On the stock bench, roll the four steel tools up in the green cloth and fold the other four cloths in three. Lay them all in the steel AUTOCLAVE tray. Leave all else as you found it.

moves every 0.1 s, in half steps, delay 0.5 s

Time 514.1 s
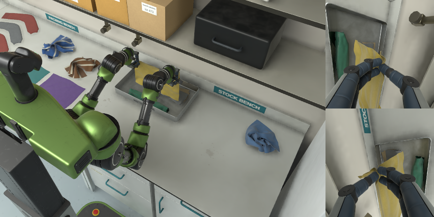C550 R515800547533579552453561436000t500490646i512504646m488504647e463812436 L463800580533579552538439569000t500506645i512496646m488494647e387813485

L503506506
hold
R500500498
hold
hold
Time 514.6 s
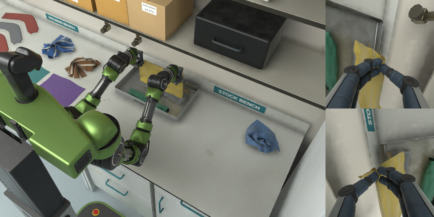C550 R520805554534577554455564438000t500490646i512504646m488504647e465810439 L467805587534577554537436568000t500506645i512496646m488494647e388811488

hold
R502506502 L502506502
R504514504 L505514506
R509522507 L507522509
R509526511 L509526513
R511528513 L510526515
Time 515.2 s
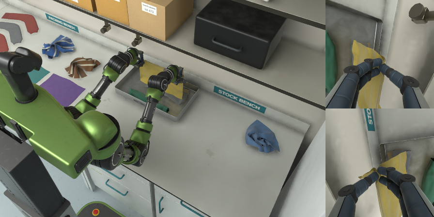C550 R520806555535576554455564438000t500490646i512504646m488504647e465810439 L468806588534577554536436568000t500506645i512496646m488494647e388811488

R510528515 L510526515
R510526515500500502500 L510526515
R510526515 L510526515
R512524517 L510526517
R512526517 L510526519
